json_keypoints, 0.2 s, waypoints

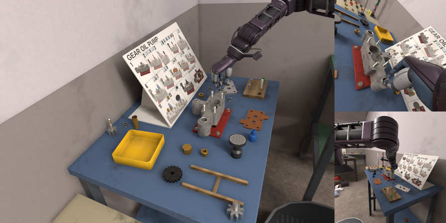R 512 -98 95, 3 2 -100, 78 62 4, 0, tips 13 31 104, 14 47 105, 5 37 58, -8 35 51, -18 34 46. Base. Camera 357 645 518, 38 -73 -57, -91 -40 -10
{"arm": {"points": [507.8, -100.7, 215.2, 503.8, -104.6, 94.9, 519.5, -92.1, 95.7], "thumb": [12.7, 31.5, 104.2], "index": [13.6, 46.8, 104.8], "middle": [5.2, 36.7, 58.0], "ring": [-8.3, 34.7, 50.9], "little": [-18.3, 34.0, 46.1]}, "base": [0.0, 0.0, 0.000]}

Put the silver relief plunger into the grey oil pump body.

{"arm": {"points": [507.7, -101.3, 212.7, 503.7, -105.2, 92.4, 519.5, -92.6, 93.2], "thumb": [13.0, 34.1, 103.4], "index": [13.6, 43.7, 103.8], "middle": [5.1, 36.6, 57.8], "ring": [-8.4, 34.8, 50.8], "little": [-18.0, 34.0, 46.1]}}
